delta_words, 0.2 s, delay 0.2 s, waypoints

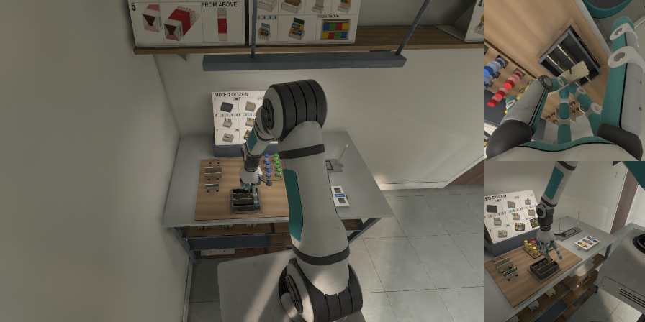R 39 821 532, -1 100 0, -100 -1 6, 3, tips 0 -7 146, 98 -32 141, 7 8 147, -6 8 148, -99 -32 140. Base. Camera 961, 0 76 64, 100 0 0

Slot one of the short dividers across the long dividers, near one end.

R right 13 down 13 near 6 ccw 6 tipright 1 close 3t500503498i500500500m496495496r504495497l495499496 B500499500
